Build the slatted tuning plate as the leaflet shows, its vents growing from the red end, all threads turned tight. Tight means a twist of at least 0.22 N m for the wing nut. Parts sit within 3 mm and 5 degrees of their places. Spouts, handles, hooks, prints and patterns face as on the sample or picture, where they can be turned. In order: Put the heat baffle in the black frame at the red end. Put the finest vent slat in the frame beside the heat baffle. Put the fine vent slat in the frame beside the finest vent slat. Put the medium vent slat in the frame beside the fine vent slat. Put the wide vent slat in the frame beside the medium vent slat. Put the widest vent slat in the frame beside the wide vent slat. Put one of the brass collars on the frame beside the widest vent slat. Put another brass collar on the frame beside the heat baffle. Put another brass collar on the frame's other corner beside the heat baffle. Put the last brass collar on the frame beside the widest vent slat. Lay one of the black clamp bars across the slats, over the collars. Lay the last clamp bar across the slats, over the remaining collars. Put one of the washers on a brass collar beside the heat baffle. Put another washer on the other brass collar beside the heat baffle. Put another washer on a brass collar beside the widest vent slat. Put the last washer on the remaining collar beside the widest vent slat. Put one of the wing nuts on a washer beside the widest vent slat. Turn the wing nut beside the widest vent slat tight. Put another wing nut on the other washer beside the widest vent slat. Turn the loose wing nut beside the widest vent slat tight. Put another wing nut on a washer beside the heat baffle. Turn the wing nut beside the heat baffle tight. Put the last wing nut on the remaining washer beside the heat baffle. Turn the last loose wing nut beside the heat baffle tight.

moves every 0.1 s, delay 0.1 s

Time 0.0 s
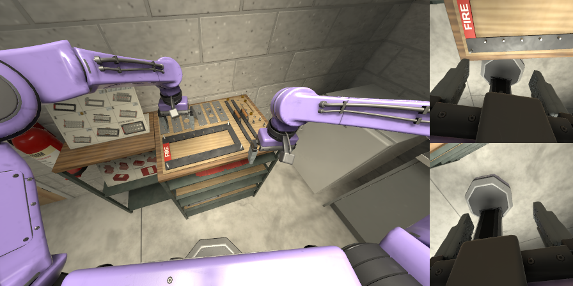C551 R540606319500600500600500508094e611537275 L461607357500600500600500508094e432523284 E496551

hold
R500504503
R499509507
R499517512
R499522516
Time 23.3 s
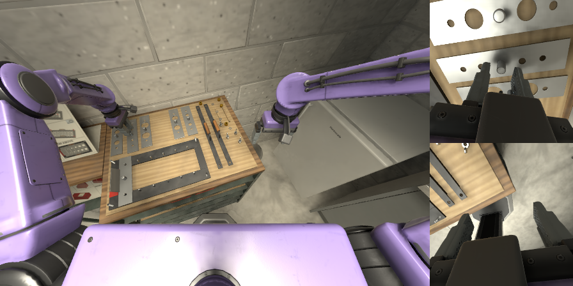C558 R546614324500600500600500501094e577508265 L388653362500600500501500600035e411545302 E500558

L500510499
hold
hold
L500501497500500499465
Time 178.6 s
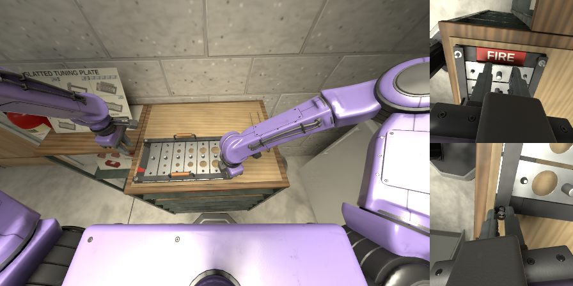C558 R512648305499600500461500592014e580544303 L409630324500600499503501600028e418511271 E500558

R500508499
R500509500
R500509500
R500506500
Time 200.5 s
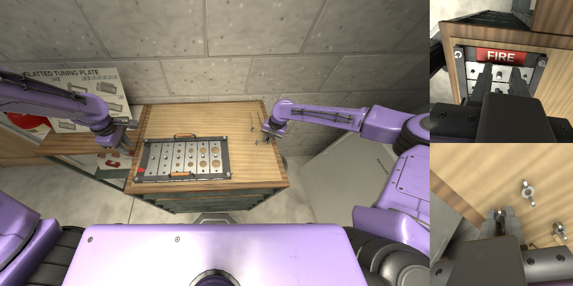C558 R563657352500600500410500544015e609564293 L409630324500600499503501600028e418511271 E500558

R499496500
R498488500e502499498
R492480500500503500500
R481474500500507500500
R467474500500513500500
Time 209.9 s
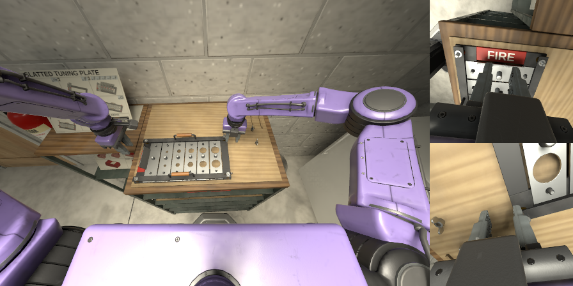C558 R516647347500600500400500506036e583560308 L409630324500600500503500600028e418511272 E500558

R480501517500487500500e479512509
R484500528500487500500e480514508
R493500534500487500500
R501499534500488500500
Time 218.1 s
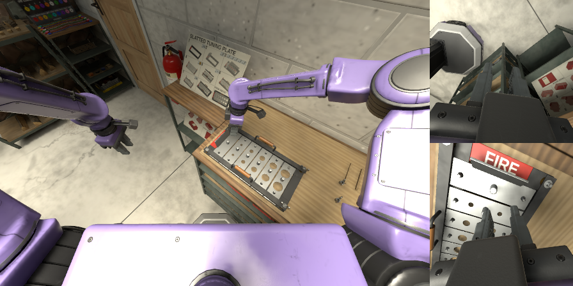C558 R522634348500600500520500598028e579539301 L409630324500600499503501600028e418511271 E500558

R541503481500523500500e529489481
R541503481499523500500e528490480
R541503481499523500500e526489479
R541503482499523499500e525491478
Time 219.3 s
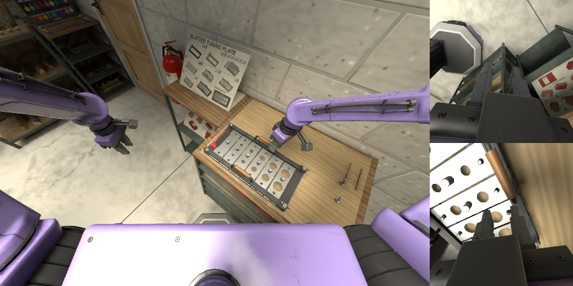C558 R565637329499600500587501550028e606530276 L409630324500600499503501600028e418511271 E500558

R541503481500523499500
R541503482499523499500e514497472
R541503482499523500500
R541503482500523500500
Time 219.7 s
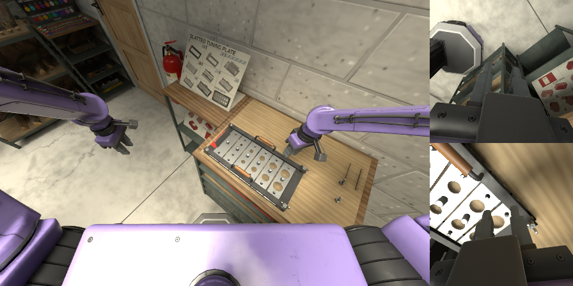C558 R580638322499600500597501523028e611530265 L409630324500600499503501600028e418511271 E500558

R541503482500523499500
R541503482500523499500e498489480
R541502482499523499500e487481488
R541502482499523499500e479476496
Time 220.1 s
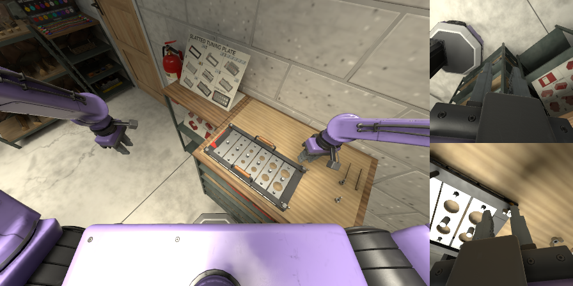C558 R592639317499600500600501498028e612528259 L409630324500600499503501600028e418511271 E500558

R542502482499523499500e475476501
R541503482500523499500e480482502
R541503482500523499500e486489500
R541503482500523500500e492493499
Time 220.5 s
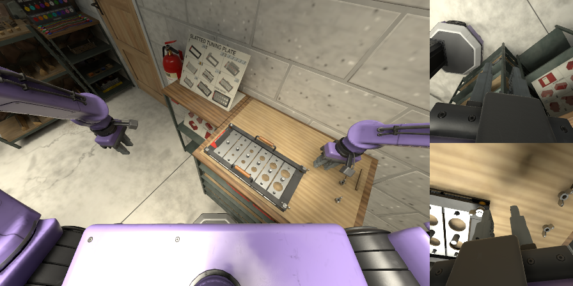C558 R607640310500600500595500470028e606520257 L409630324500600499503501600028e418511271 E500558

R542503482500523500500e496497500
R541503481500522500500e497498502
R540503482499522499500e497498506
R536503483499520499500e497500508
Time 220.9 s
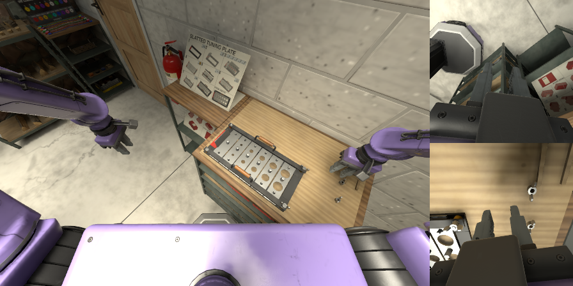C558 R623641303500600500581501442028e603519257 L409630324500600499503501600028e418511271 E500558

R532503486500518500500e498501509
R523506489500513500500
R516507493500509500500
R507507496
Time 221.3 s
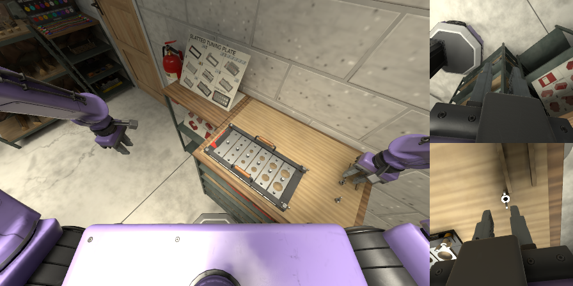C558 R633643299499600500570500428028e603520260 L409630324500600499503501600028e418511271 E500558

hold
hold
hold
hold
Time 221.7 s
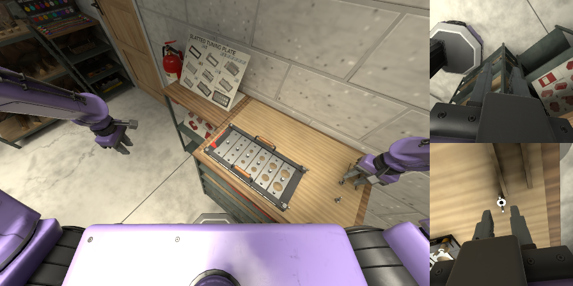C558 R634644298500600500569500427028e604520260 L409630324500600499503501600028e418511271 E500558

hold
R500499501
hold
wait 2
R500505500e499502507
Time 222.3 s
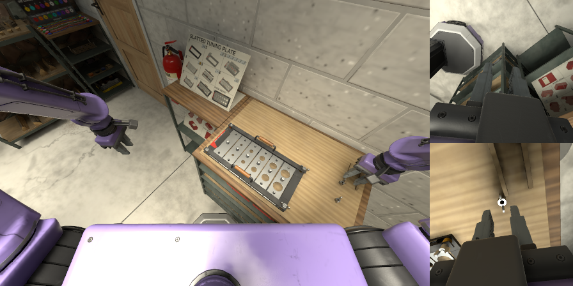C558 R633644299500600500569500427028e604520260 L409630324500600499503501600028e418511271 E500558

R500511500e500504512
R500518500e501508516
R500521500
R500521499500500499500
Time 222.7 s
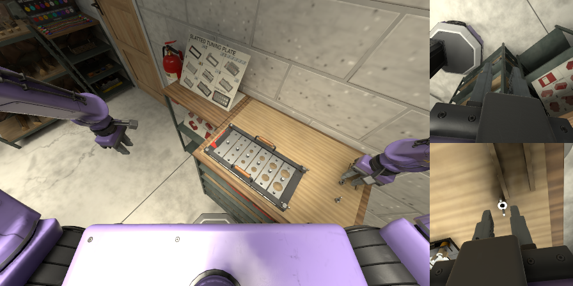C558 R634649299500600500569500427028e604523265 L409630324500600499503501600028e418511271 E500558

R500518499
R500514500
R500510500
hold
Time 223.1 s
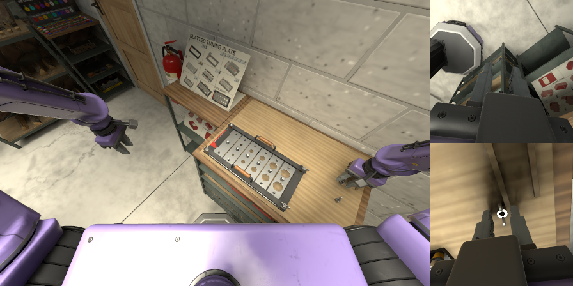C558 R634654299501600500569499427028e606526268 L409630324500600499503501600028e418511271 E500558

R500502500
hold
R500500500500500500480
hold
hold
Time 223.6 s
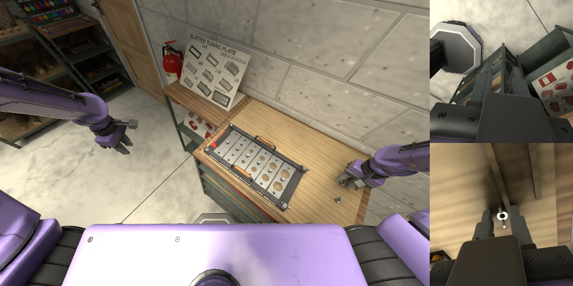C558 R634655299501600500569499427015e607526268 L409630324500600499503501600028e418511271 E500558

hold
R500499500
R500491500
R499481500
R497467502500499500500
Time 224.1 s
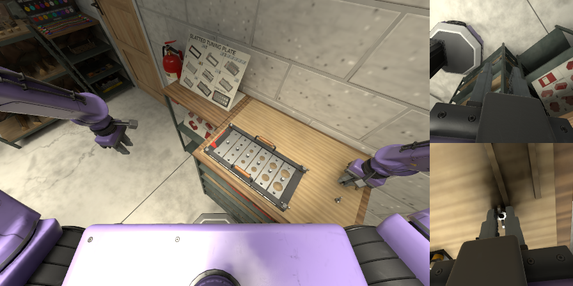C558 R633653299500600500569500427015e605525267 L409630324500600499503501600028e418511271 E500558

R492457505500496500500
R480454512500490500500e466471493
R468459520500484500500e461474501
R458473527500480501500e466482508
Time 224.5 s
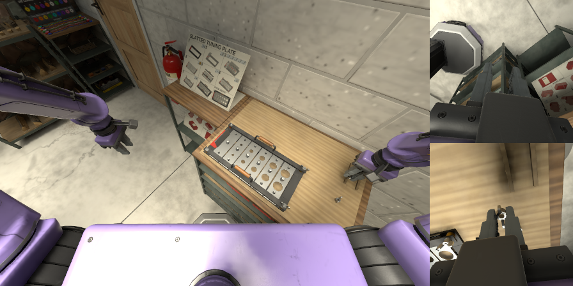C558 R628638302501600500576499434015e595515264 L409630324500600500503500600028e418511272 E500558

R454487531500478501500e477491509
R453496531500477501500e484496511
R453500531500476500500e486499512
R453500530500476500500e487500513
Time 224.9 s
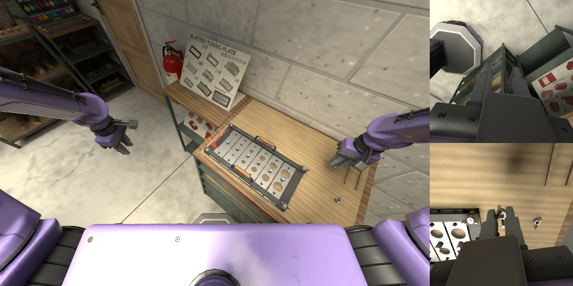C558 R611634313501600500591499458015e587513268 L409630324500600499503501600028e418511271 E500558

R453500531500476500500e488502514
R453500531500476501500e488503515
R453500532500476501500e488504516
R453500531501477501500
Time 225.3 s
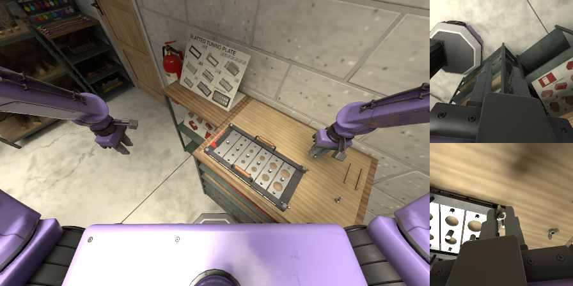C558 R595634324501600500599499486015e582513273 L409630324500600499503501600028e418511271 E500558

R453500531501477501500
R453500531501477501500
R453500531500476500500
R453499531500476500500
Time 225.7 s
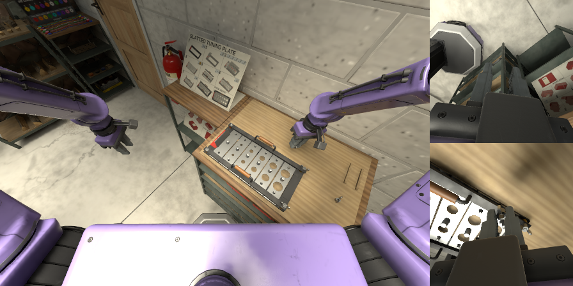C558 R578634335500600500599500515015e577516280 L409630324500600499503501600028e418511271 E500558

R453499531500476500500
R453499531500477501500
R453500531501477501500
R453500531501477501500
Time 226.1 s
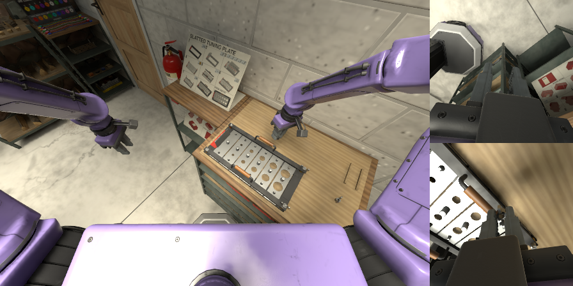C558 R563634344500600500592500540015e573518285 L409630324500600499503501600028e418511271 E500558

R453500531501476500500
R453500531500476500500
R453500531500476500500
R453500531500477501500
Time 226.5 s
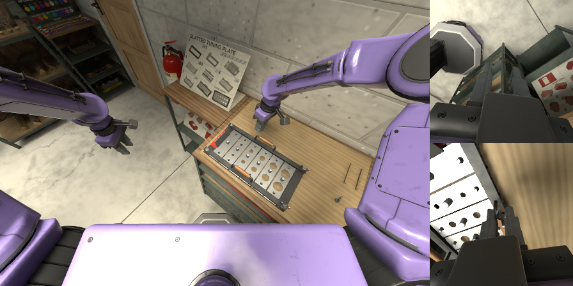C558 R544634357500600500574500567015e565526295 L409630324500600500503500600028e418511271 E500558

R453500531501477501500
R453500530501477500500
R454501530501477500500
R458504527500479500500
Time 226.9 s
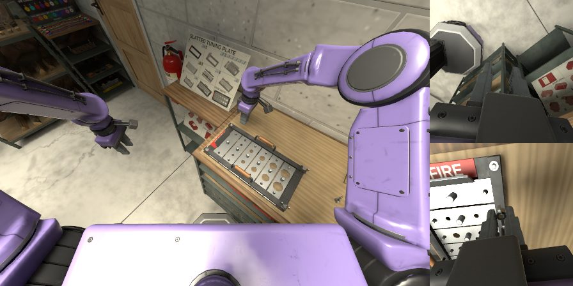C558 R528634367500600500552500586015e558536302 L409630324500600500503500600028e418511271 E500558

R464508524500482501500
R476512516501488501500
R487515509501493500500
R495511503
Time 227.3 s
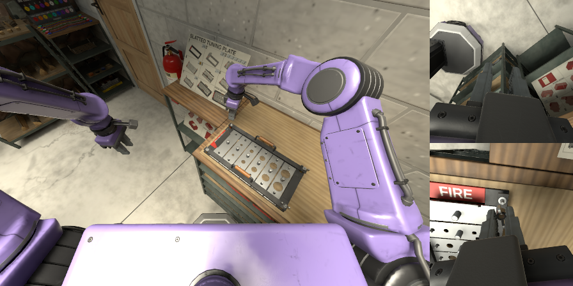C558 R517638374500600500536500593015e552545307 L409630324500600499503501600028e418511271 E500558

hold
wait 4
R501500500
hold
hold
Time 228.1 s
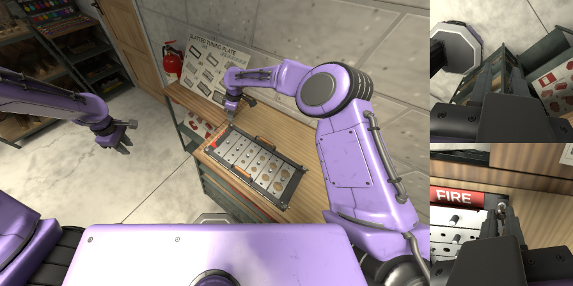C558 R517639374500600500535500593015e551547307 L409630324500600499503501600028e418511271 E500558

R504506498
R507511496
R507515496
R504513498500500501500
R502511499
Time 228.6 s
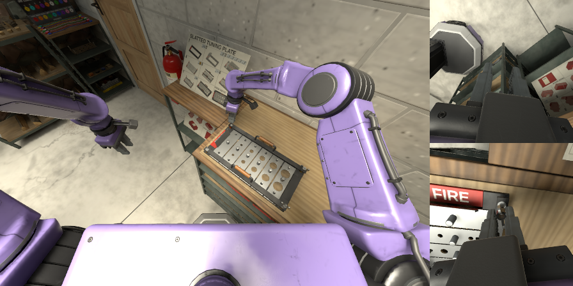C558 R519643373500600500535500594015e552548308 L409630324500600499503501600028e418511271 E500558

R501509500
R500508500
R500508500
R500507500
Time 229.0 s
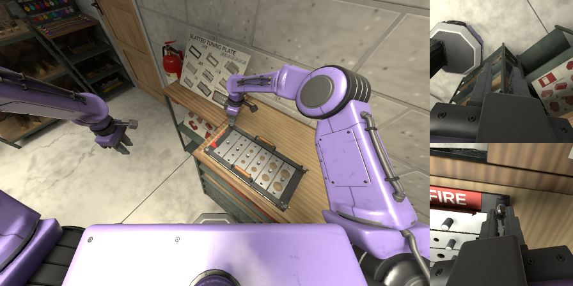C558 R519646373499600500536500593015e552549309 L409630324500600499503501600028e418511271 E500558

hold
hold
hold
R500501499499522499500
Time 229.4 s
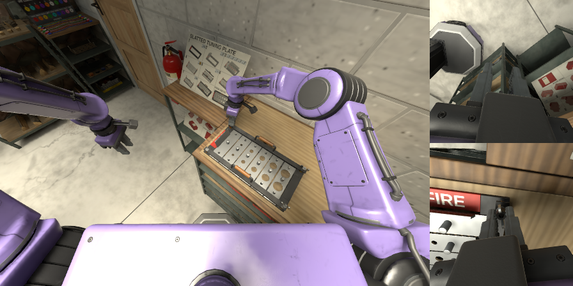C558 R519648374499600500536500593015e552550309 L409630324500600499503501600028e418511271 E500558

R500501499499544499500
R500501499499562499500
R500501499500562500521
R500501499500544500500
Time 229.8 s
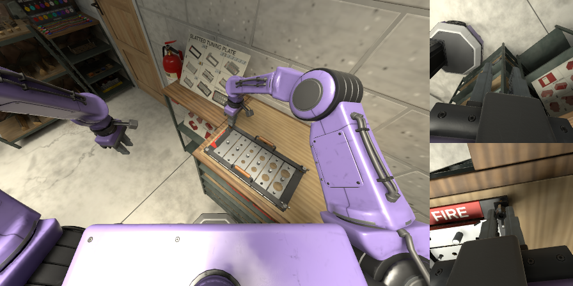C558 R519648373500600500577500564017e547549308 L409630324500600499503501600028e418511271 E500558

R500500500500522500500
R501499500500506500500
hold
R500498500
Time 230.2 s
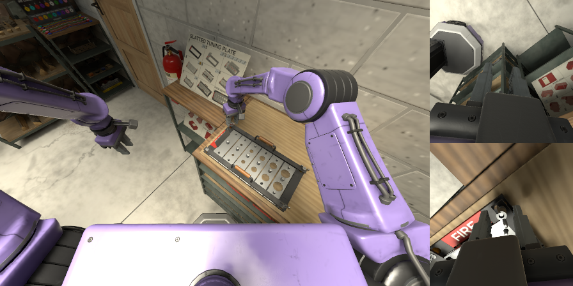C558 R519648373500600500592500539036e545548307 L409630324500600499503501600028e418511271 E500558

R499496502500499500500
R499495513500495500500
R500496525500491500500
R506498528500488500500
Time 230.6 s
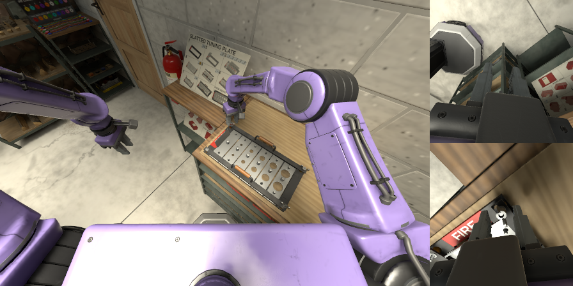C558 R519647376500600500591500542036e546551309 L409630324500600500503500600028e418511271 E500558

R512500523500487500500
R520501510500487500500
R525500498501487500500
R525500485501487500500
